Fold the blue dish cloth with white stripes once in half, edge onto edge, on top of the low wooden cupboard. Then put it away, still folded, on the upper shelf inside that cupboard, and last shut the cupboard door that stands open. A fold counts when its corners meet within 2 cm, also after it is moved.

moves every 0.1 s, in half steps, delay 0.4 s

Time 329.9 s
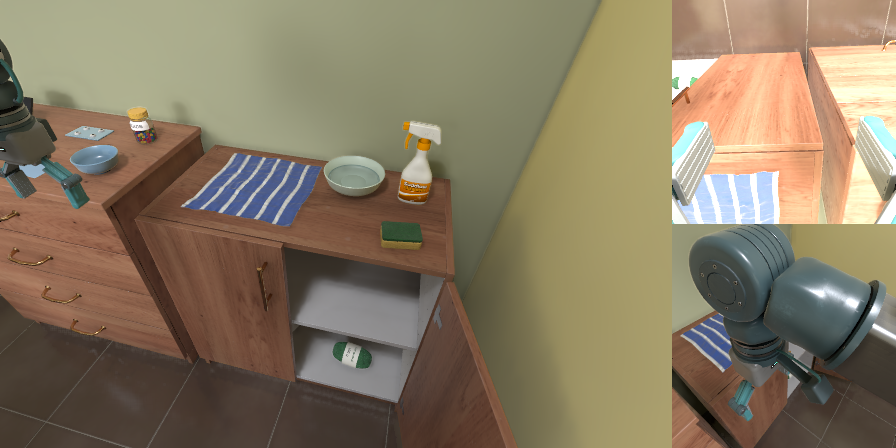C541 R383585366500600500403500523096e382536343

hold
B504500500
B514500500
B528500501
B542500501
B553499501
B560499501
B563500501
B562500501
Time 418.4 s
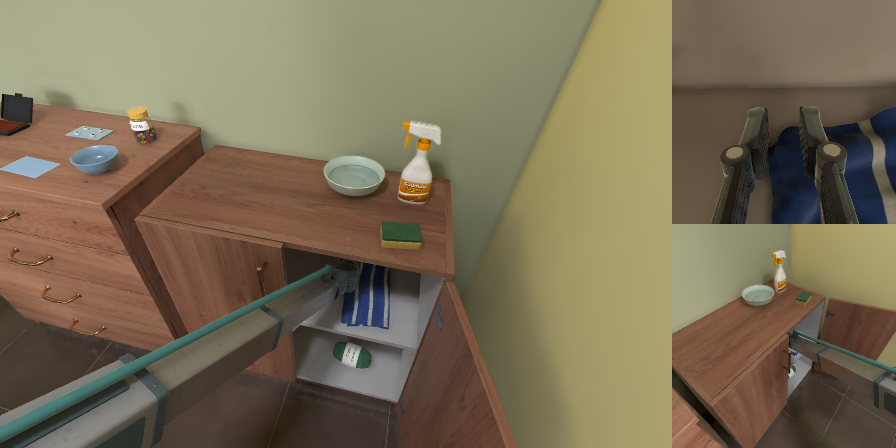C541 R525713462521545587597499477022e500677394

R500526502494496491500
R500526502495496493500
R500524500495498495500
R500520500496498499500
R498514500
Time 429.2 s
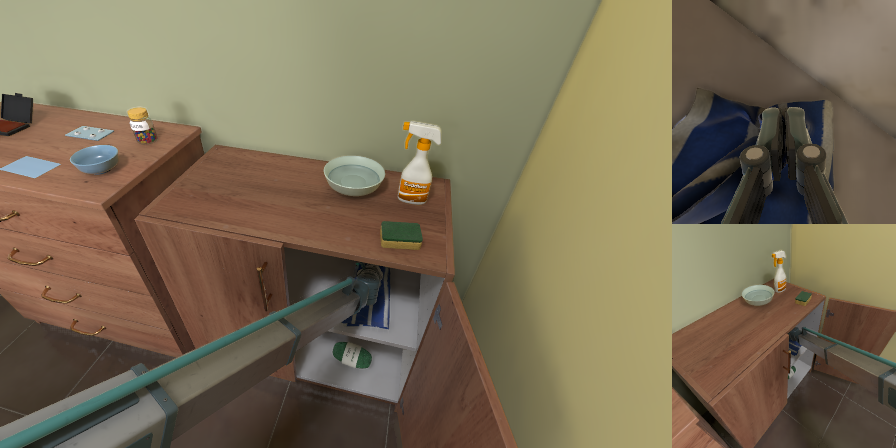C541 R541716452521547586584447509002e515679385

R500490498500500500510
R498486498503502504500
R498482498507504509504
R491472497513510518500
R487466496516514526507
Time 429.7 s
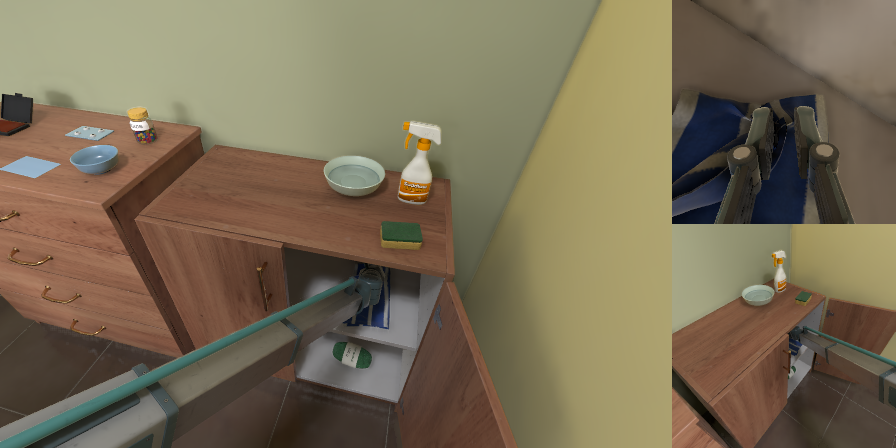C541 R542715451521547586587451506020e516677385

R473470494513518530500
R461480494510518535509
R450494494504518538500
R448504492500518538505
R452516491493518535500
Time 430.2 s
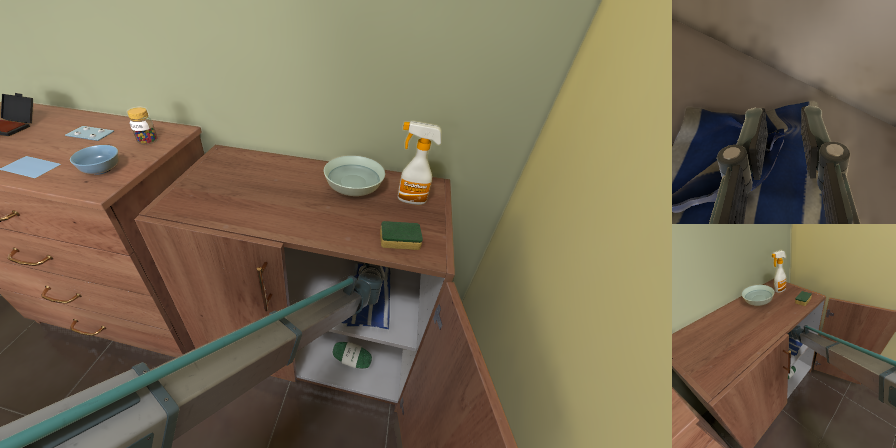C541 R541710450521543588592461497031e513674383

R456526493489516530500
R467528495486512525500
R479524495488508516500
R489516498491504509500
R496508499
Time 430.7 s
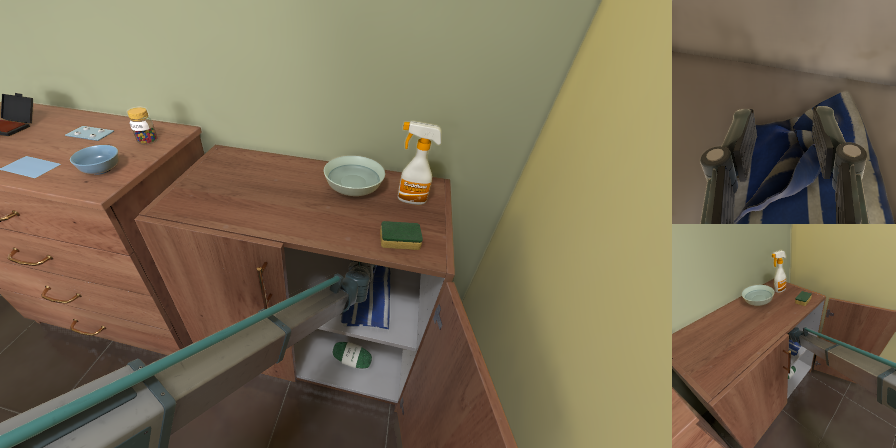C541 R530710448521548585598487484041e504672383

hold
hold
hold
R496506501498500502491
R492512501496502503481
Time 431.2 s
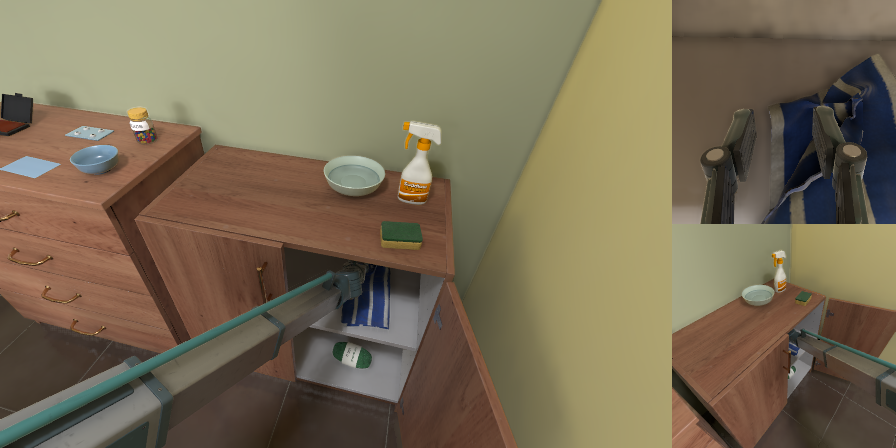C541 R526714448519556581598496480042e502671384

R488518502494502503500
R488520502494502503487
R494520501494500503500
R502516500496500503515
R508510499
R510506498
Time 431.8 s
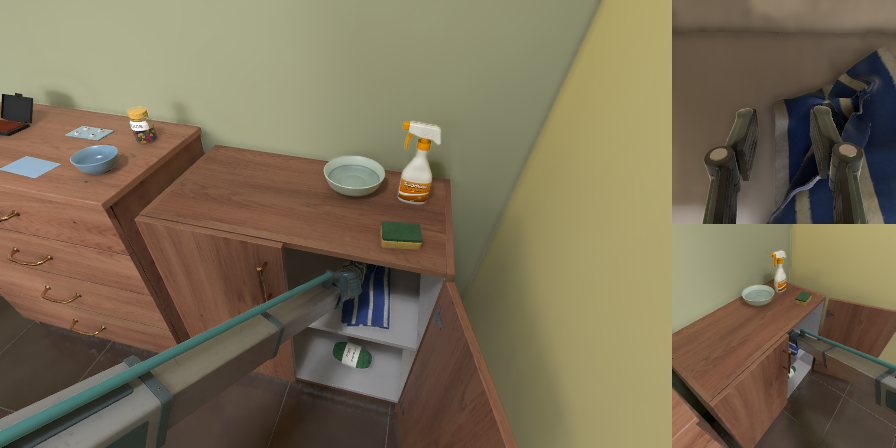C541 R525715448519558579598496479033e501672385

R508508499
R506510499
R502510500
hold
R500504500
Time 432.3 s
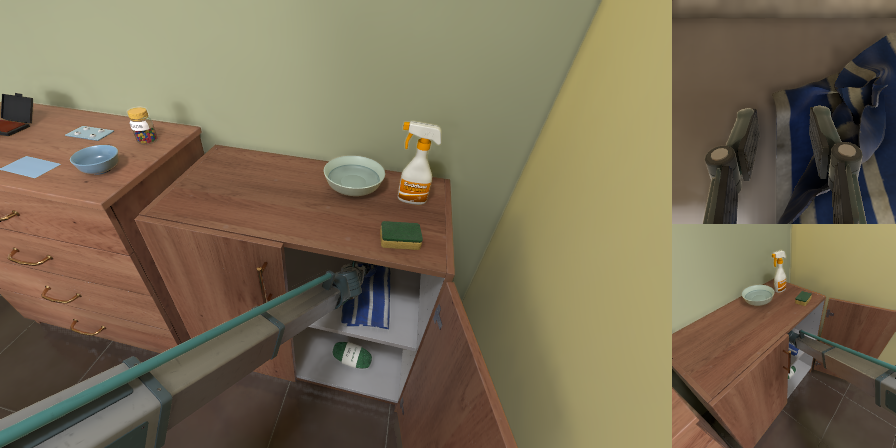C541 R526718448519560578598497479037e502674386

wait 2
R502502500498500500493
R504502497498500500484
R506502497
R510502496500500498476
R510504498
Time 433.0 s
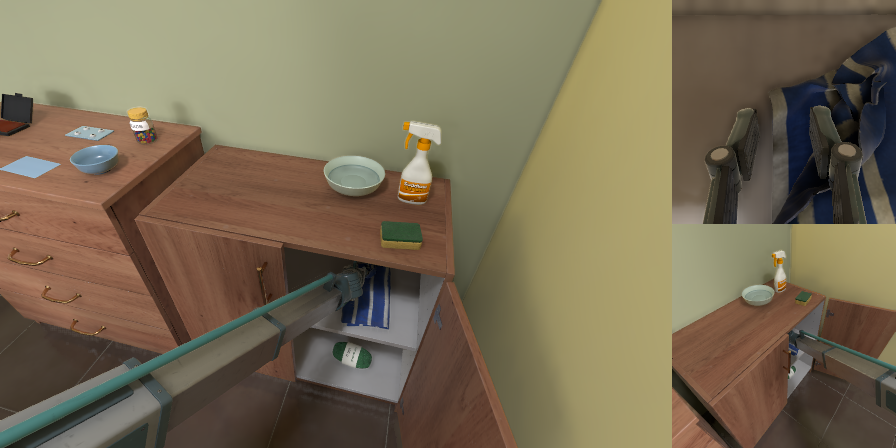C541 R526719448518560578598498479037e502675385

R510504498500500500493
R510504500500500500494
R510504500
R510504500
R510504498
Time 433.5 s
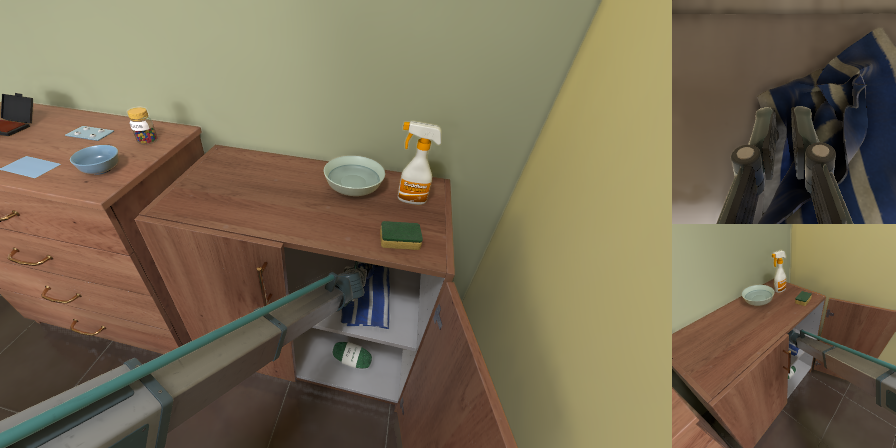C541 R528719447519560578598497479010e504675385

hold
hold
hold
R504498499502502502500
R504490497508502501500
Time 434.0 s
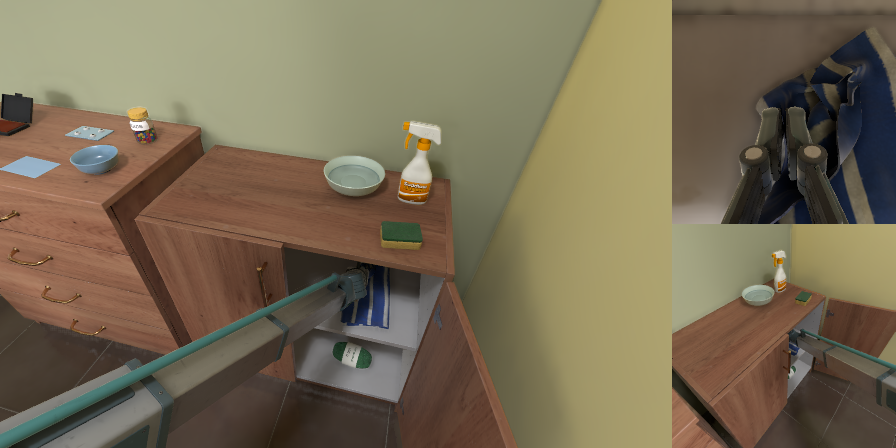C541 R529719447518560578598497479003e505675385

R503478495517504503500
R503468493523506504500
R505466493528510510500
R507470493532510513500
R507474493533510515500
R507476493531510515500
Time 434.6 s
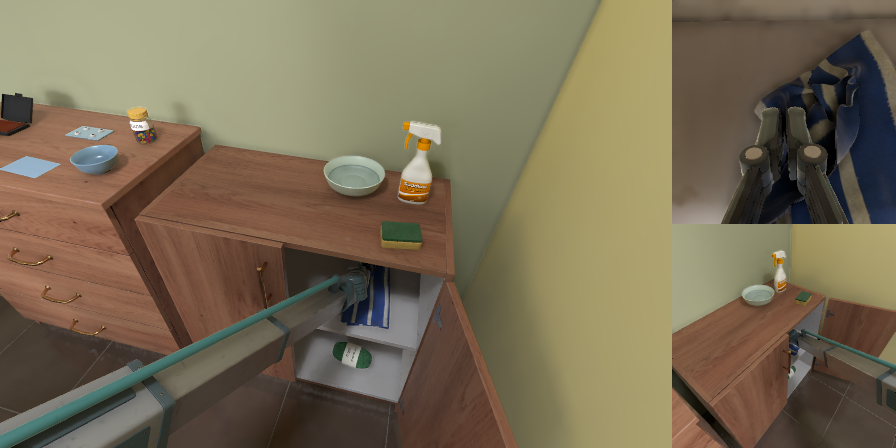C541 R530717447519555581597500477003e505675382

R507480495524510512500
R505486495517508507500
R504492497511504504500
hold
hold
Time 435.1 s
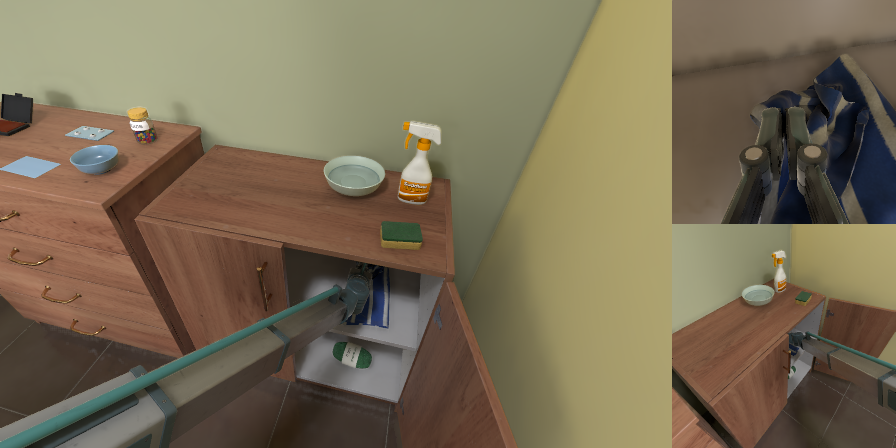C541 R531711445521538590595515472003e505678376

hold
hold
R498502500495498497500
R496506501491496493500
R494512501484492486500
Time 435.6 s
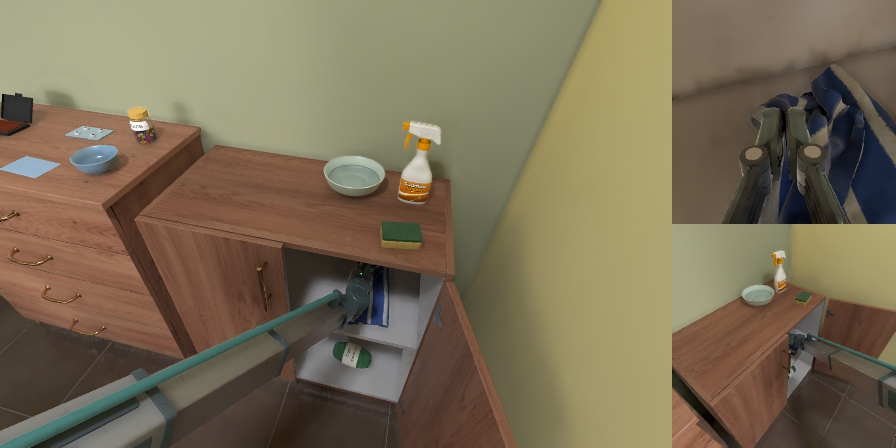C541 R532710445522533592593520471003e505679375

R492518503477490483500
R492522503473488480500
R492524503470486478500
R493524505468486479500
R493524507469486481500
R496524511473490486500
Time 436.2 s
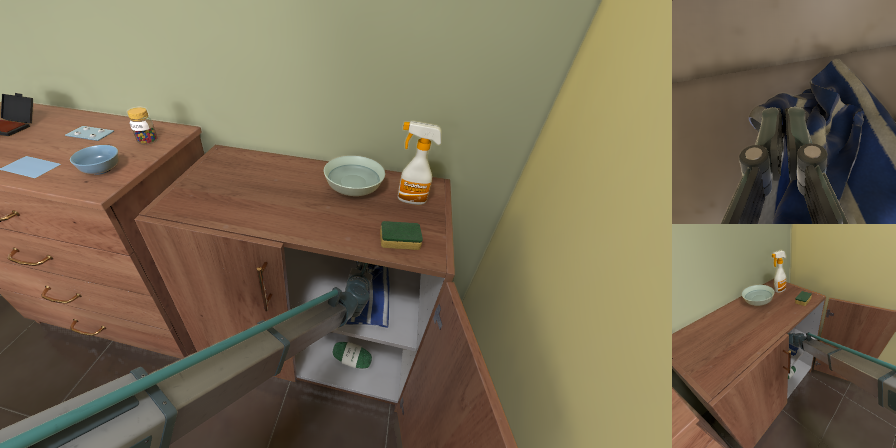C541 R531712445521540589596509474003e505677377

R498522511478492491500
R500520510485496496500
R501516508
R501512504496500501500
hold
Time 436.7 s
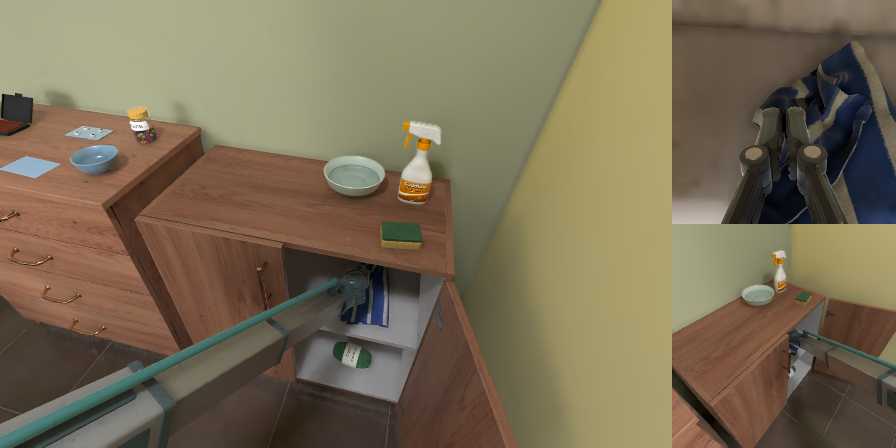C541 R529717446519556581598491483003e505674383

hold
hold
R498504500500498500511
R496502501500498500519
R492502501
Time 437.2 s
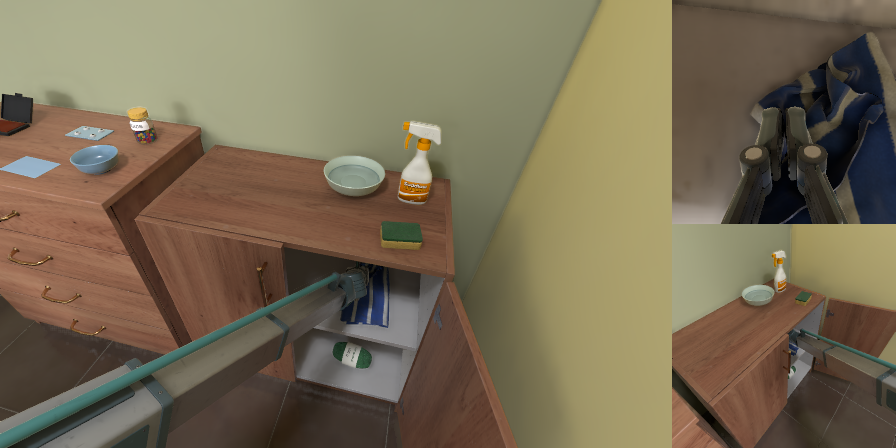C541 R529719448519560578598489485003e505675386

R490502502500500500522
R486502502
R486502502498500500506
R486502502
R488502504
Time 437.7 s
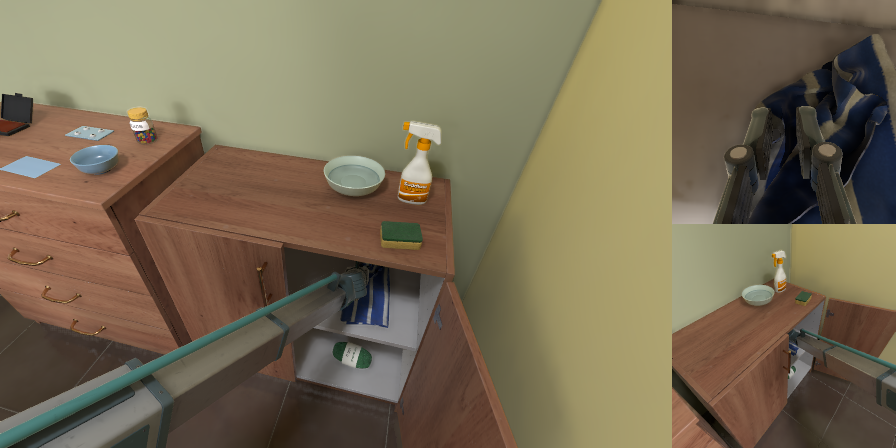C541 R529719448518560578598489485024e505674385

R490502504500500500500
R492500503
hold
R496500501
hold
